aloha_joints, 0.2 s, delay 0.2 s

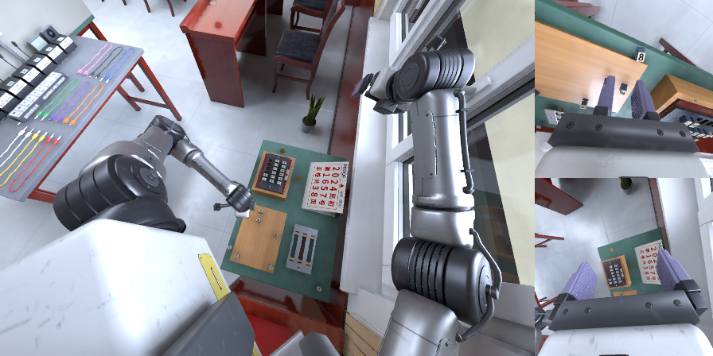R joints 79 -12 -59 57 56 -77 28, 633 206 517, 35 45 -82, 57 -80 -19, 94. L joints 11 56 -73 126 26 -75 35, 200 238 98, 0 0 -100, 60 80 0, 28. Torso joints 511. Base. Head 57 68. Camera 191 48 875, 20 31 -93, 84 -54 0
[0.187, 0.975, -1.267, 2.206, 0.447, -1.312, 0.615, 0.30, 1.382, -0.214, -1.023, 0.991, 0.983, -1.336, 0.485, 1.00, 0.511, 0.000, 0.000, 0.000, 0.998, 1.188]

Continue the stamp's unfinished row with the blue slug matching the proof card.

[0.201, 0.840, -1.616, 2.205, 0.172, -1.363, 0.082, 0.30, 1.381, -0.214, -1.023, 0.992, 0.982, -1.335, 0.485, 1.00, 0.512, 0.000, 0.000, 0.000, 0.998, 1.188]
